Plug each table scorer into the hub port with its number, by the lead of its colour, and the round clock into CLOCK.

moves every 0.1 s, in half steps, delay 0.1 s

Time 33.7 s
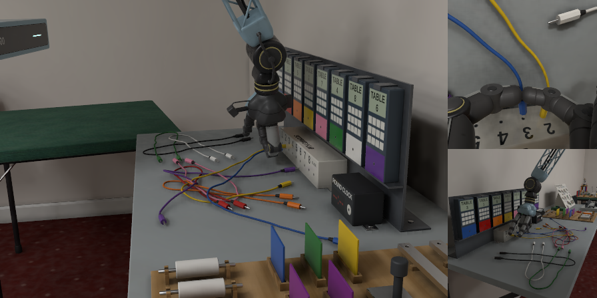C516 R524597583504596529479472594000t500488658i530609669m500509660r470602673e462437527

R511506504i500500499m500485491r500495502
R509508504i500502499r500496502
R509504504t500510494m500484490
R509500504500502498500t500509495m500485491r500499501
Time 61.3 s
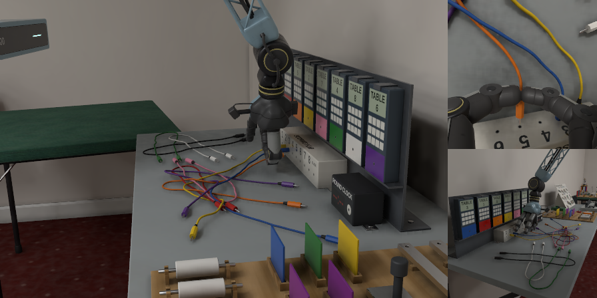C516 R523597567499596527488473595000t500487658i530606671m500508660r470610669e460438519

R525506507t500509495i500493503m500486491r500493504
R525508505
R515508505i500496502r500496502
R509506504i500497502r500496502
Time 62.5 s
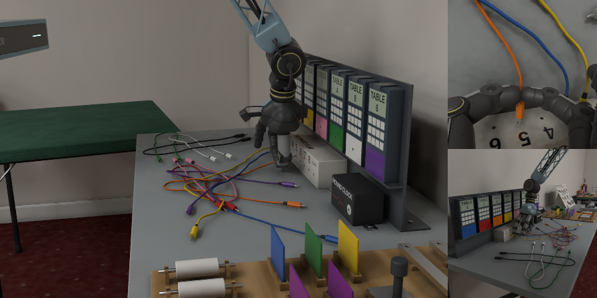C516 R528599569495596528486472595000t500487658i530595676m500508661r470596676e463444521

Rt500515490i500505498m500476483r500504498
Rt500516490m500475482
Rt500516489m500475481r500502499
hold
Rt500517488i500499500m500473480
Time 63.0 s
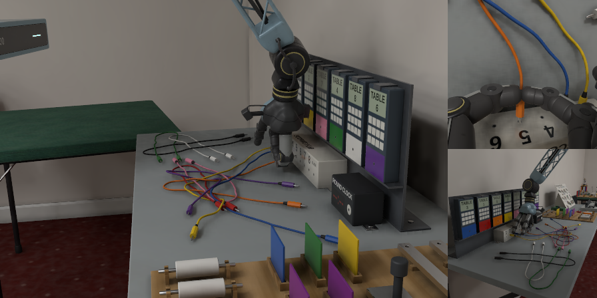C516 R529599569494596528485472595000t500487659i530601674m500508661r470600674e463445521

Rt500518488m500473479r500499500
R504496501
R492494500t500519487i500499501m500472478r500498501
R478494497
R466496495i500497501m500471478r500498502
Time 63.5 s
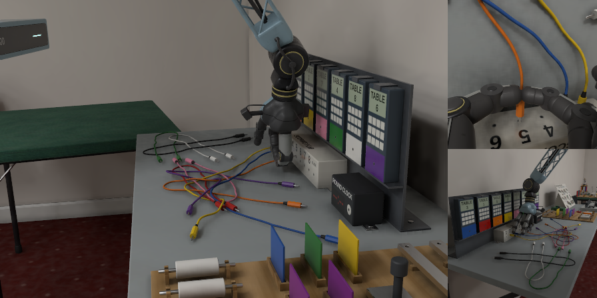C516 R528598569494596528485472595000t500488659i530600674m500508661r470599674e463443520

R470494496500500502500t500515490i500495502m500476483r500496502
R480490496500502502500t500512492i500494503m500480487r500493503
R492490498t500510493m500483489r500495502
Ri500498501r500498501
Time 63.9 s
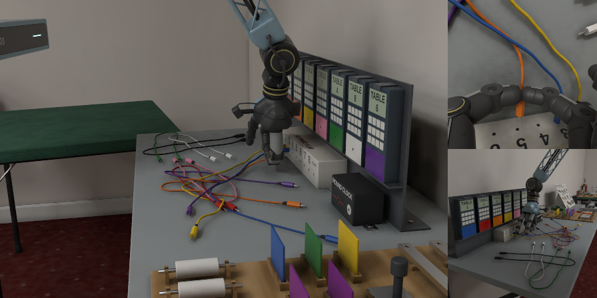C516 R523597568494596527486472595000t500488659i530595676m500508661r470595676e461440519

hold
hold
R508502502
R518504502i500501499r500501499
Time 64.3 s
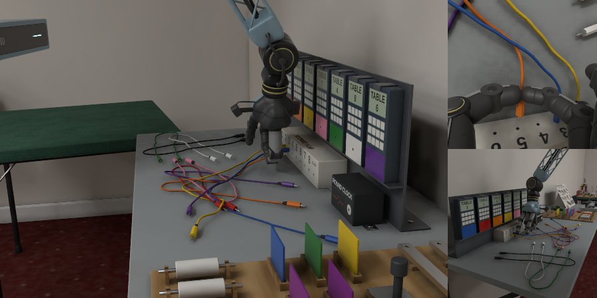C516 R522596568494596527486472595000t500487659i530593677m500508661r470593677e461439519

R522506501
R522504501
R518504504
R511506504
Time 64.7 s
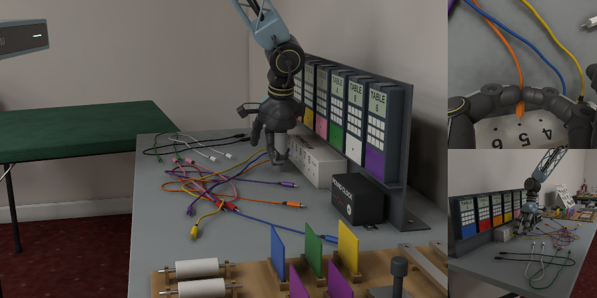C516 R526597568493596528486472595000t500487659i530594676m500508661r470594676e462442520

R509510504
R510508502
R508504502
R506500501
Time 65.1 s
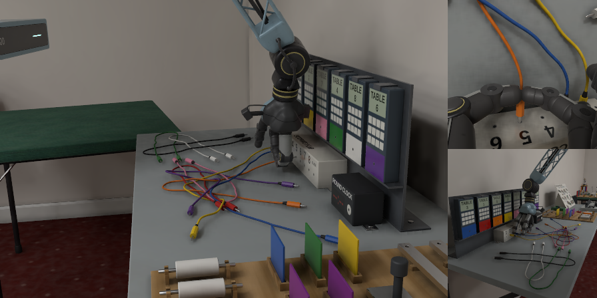C516 R529599569493596528486472595000t500487659i530594676m500508661r470594676e463445521

R506498501
R508496502498498502500t500512492i500501500m500480487
R510496500t500514491m500478485r500501500
R512496501500496502500t500516490m500475482
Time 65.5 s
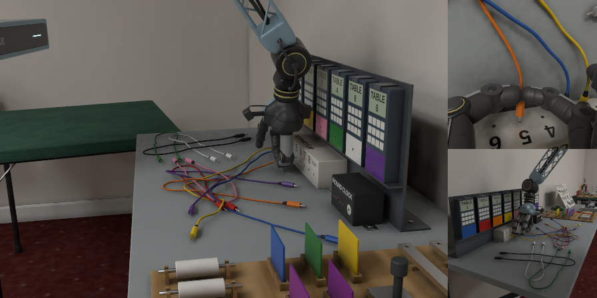C516 R529599569493596527486472595000t500487659i530594676m500508661r470594676e463445522

R510496500t500518488m500472479
Rt500520486m500470476
Rm500469475
hold
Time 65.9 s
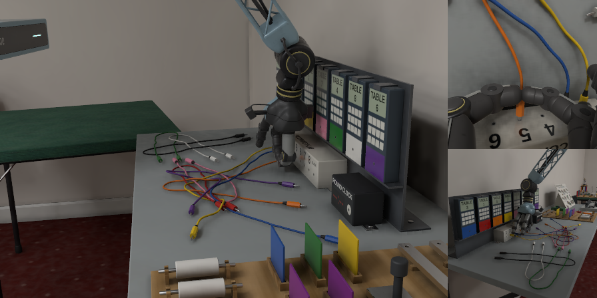C516 R530599569491596527485472595000t500488659i530595676m500508661r470595676e464446522

hold
R512496502498496498500
R518496502498492498500
R524494503501490496500
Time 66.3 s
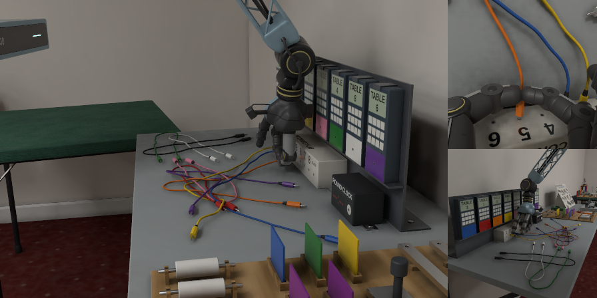C516 R530598569491596526483473595000t500488659i530595676m500508661r470595676e464446522

R529494506501492496500
R529492506
R531490507
hold
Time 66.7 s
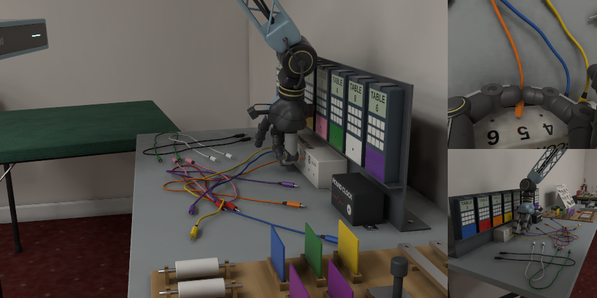C516 R531598569490596526479473594000t500488659i530595676m500508661r470595676e464447522

hold
hold
hold
R512498502
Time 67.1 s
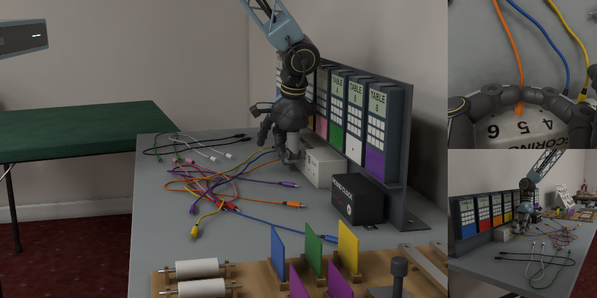C516 R532598569490596526479473594000t500487659i530595676m500508661r470595676e464447523

R502500500
R498500500
R496500501
Rt500514489i500508496m500478482r500507496
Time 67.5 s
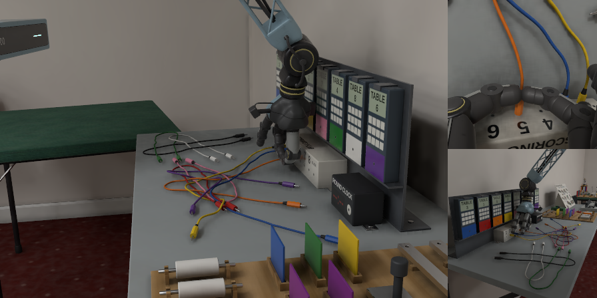C516 R532597569491596526479473594000t500487659i530595676m500508661r470595676e464446522

R498498502t500502496i500517491m500496493r500520489
Rt500493499i500522487m500509498r500522487
Rt500491500i500519487m500512499r500521486
R498496500t500491500i500514489m500512501r500513490
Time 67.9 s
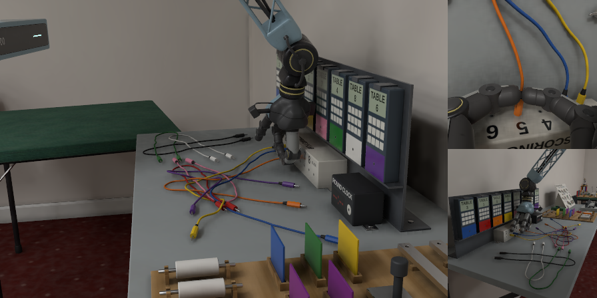C516 R531597569491596526479473594003t500485658i530613666m500511658r470614665e464446522

R497492497t500495500i500509492m500506501
R493486496t500499500m500501501r500503497
R488480498
R484480499t500501500m500499500r500501499
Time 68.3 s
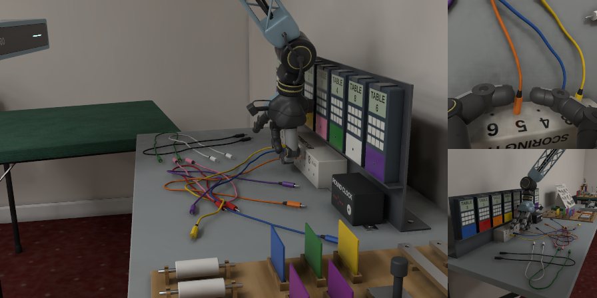C516 R530595569491596526478473594017t500478658i530624657m500519660r470623658e463444522

R482484498r500503497
R488490498
hold
hold
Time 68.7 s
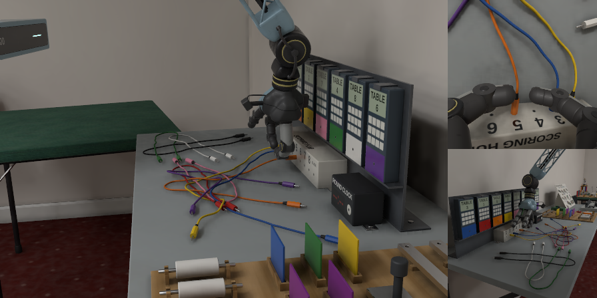C516 R527592568491596526479473594016t500479658i530625656m500519660r470622659e461440521

hold
hold
R483498492t500498500m500502500
R464494484
R452482475498504500500
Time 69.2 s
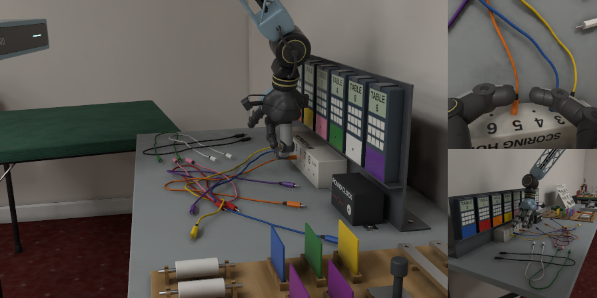C516 R527592568491596526478473594016t500479658i530625656m500519660r470622659e461439520

R450474465494510499500
R457476434486524497500
R466488401478536495500
R475504388474540497500
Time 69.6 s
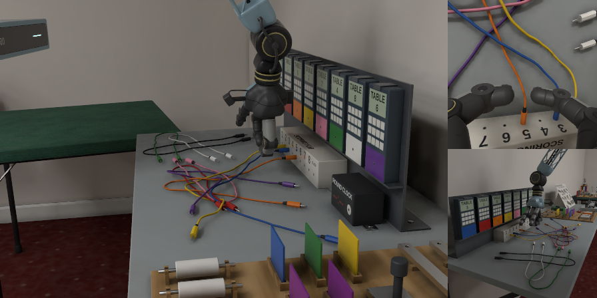C516 R517588559495597522486478596020t500477658i530625656m500521660r470622659e456428519

R479520397476536499500e500474547
R488534432484526501500e511500543
R493540466490514500500e518518532
R498528491e514516519
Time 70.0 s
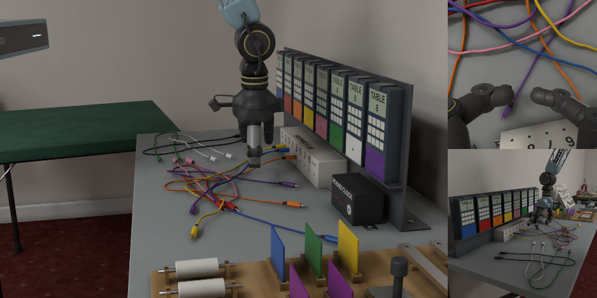C516 R513592539500600508511492599020t500477658i530625656m500521660r470622659e455422525

Re506506511
R500500500498500500500
hold
R500496500500502500500
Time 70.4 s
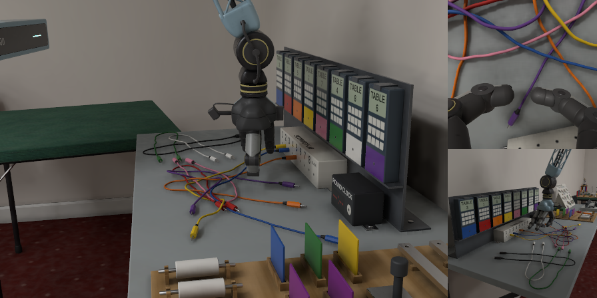C516 R512595538500600505513495599020t500477658i530625656m500521660r470622659e456424528

R500478500500512500500
R498458500500526500500
R498446500498548500500
R496446499498568502500
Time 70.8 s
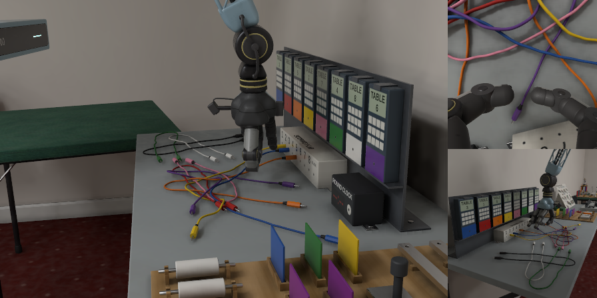C516 R512591538501600505522495597020t500477658i530625656m500521660r470622659e454421529

R498456500500580502500
R498468498500586502500
R499480494500586502500
R501486496500586502500
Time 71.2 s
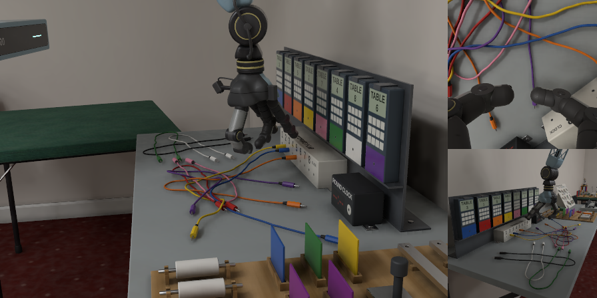C516 R512582537503600503570496571020t500477658i530625656m500521660r470622659e451412539

R499492496500586502500
R501494496498586502500
R500496498498586502500
R500498498500586502500
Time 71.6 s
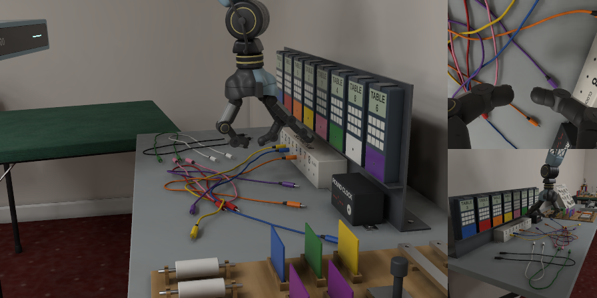C516 R512580536503600501599497516020t500477658i530625656m500521660r470622659e451411549

R501500496500586502500
R503502495500586502500
R507502497500586502500
R507504497500586500500
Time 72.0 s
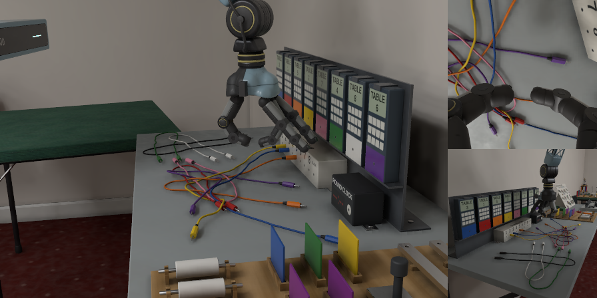C516 R512579535502600499589498455020t500477658i530625656m500521660r470622659e452413560

R511504498500586500500
R515506499502586500500e513532554
R525510499502584500500e515538552
R533512501500576500500e518542543
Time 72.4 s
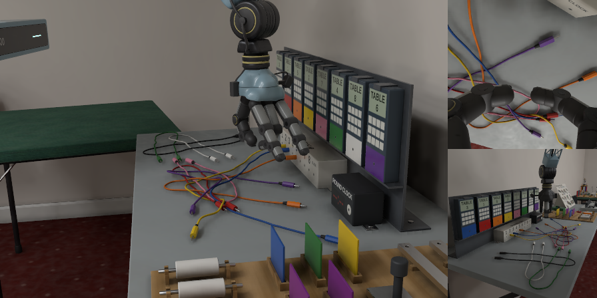C516 R514580535501600499545499411020t500477658i530625656m500521660r470622659e454418571

R536514502500558500500e516542530
R534514503500538500500
R520508502500518500500
R508502502
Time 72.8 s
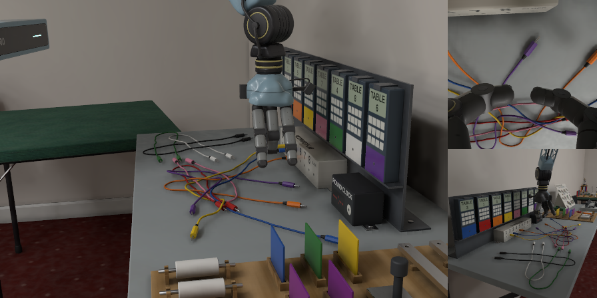C516 R521583535500600500502500400020t500477658i530625656m500521660r470622659e458426578

hold
hold
R504506501500510500500t500502500m500498500r500503497
R508512500498524500500t500503499i500499501m500497499r500502498
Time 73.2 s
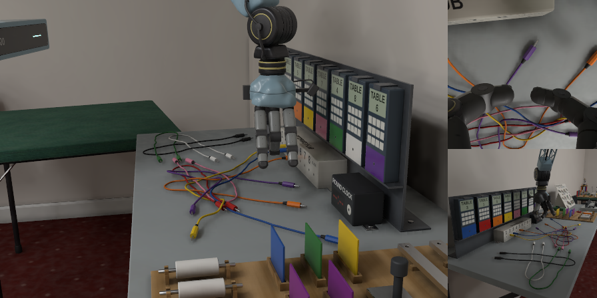C516 R522583535500600499500499400020t500477658i530625656m500521660r470622659e458427578

R516524499496544501500t500502500i500500501m500499500r500503497
R523532499494556501500t500502499i500499501m500497499r500503498
R520540500494550501500t500500501i500501500m500500501r500505496
R515544499496534501500r500503497
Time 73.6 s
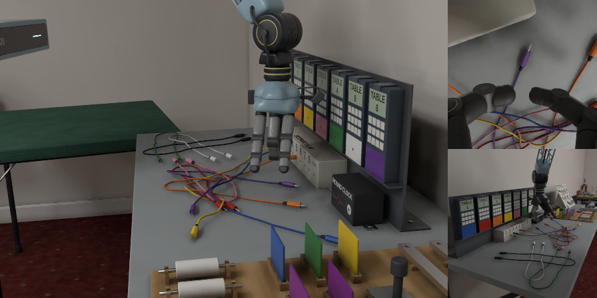C516 R526588535499600497472497404016t500479657i530625657m500519660r470622660e460435584

R506548499498516500500
R502550500r500501499
R498546500500500500500r500503497
R500538498
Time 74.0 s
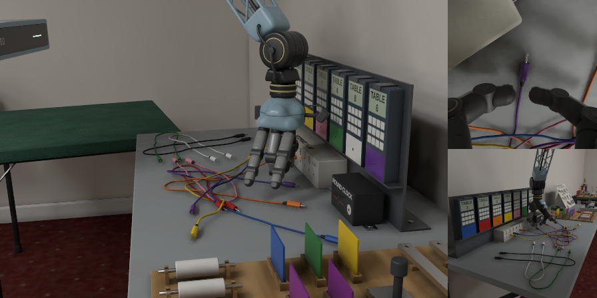C516 R527598535498600495458495410016t500479658i530625656m500518661r470622659e463445586

R500524498
hold
Rt500500499
hold
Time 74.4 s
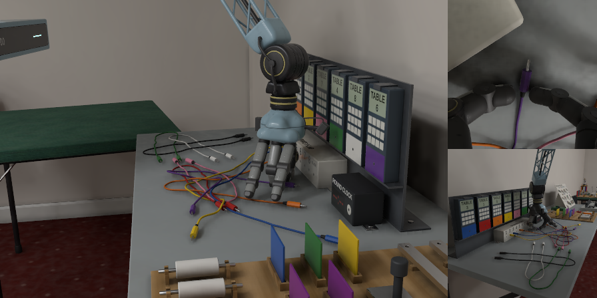C516 R527603535498600495458495410016t500479658i530625656m500518661r470622659e465449585

Rt500502500m500498500r500502498
Rt500505500m500494499
R500496500
Rt500504500m500495500r500503497
Rt500504500m500495500
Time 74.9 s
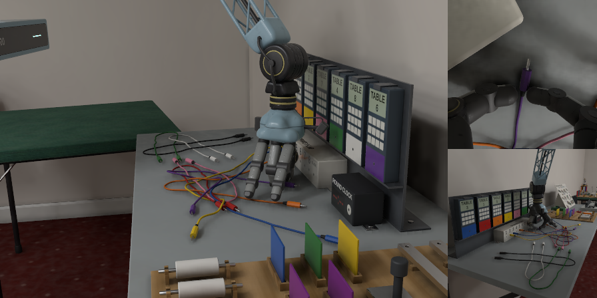C516 R527603535498600495458495410008t500483658i530625656m500514660r470621660e465449585

Rm500495500
Rt500499500m500499500
R500498500t500501498i500497502m500496497r500503497
R500496500t500504497i500493506m500492495r500499501
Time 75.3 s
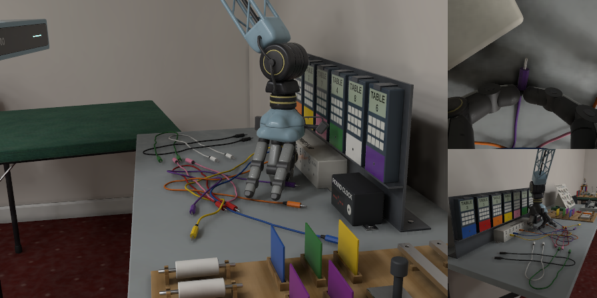C516 R527602535498600495458495410003t500485659i530625656m500511661r470621660e465449585

R500490500498500500500t500507496i500493506m500490494r500495504
R500482500496500501500i500492506r500493506
R500470502493500503500t500507496i500492506m500489494r500492506e489494532
R502464500493500505500i500492506r500493505
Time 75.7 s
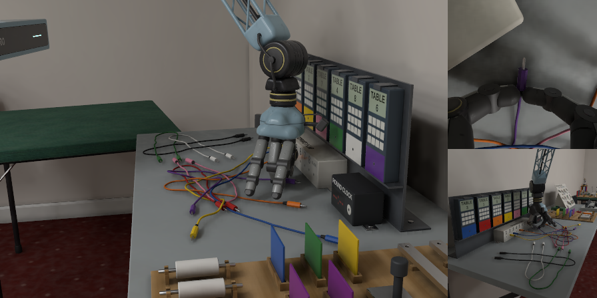C516 R527600535498600494458494410001t500485657i530618663m500510660r470616664e464448586

R504466501491500504500t500505497i500492505m500491495r500495503
R505472497491500504500t500504498i500492505m500494497
R502484500t500503499i500492505m500495498r500501499
R500494500498500502500i500492505
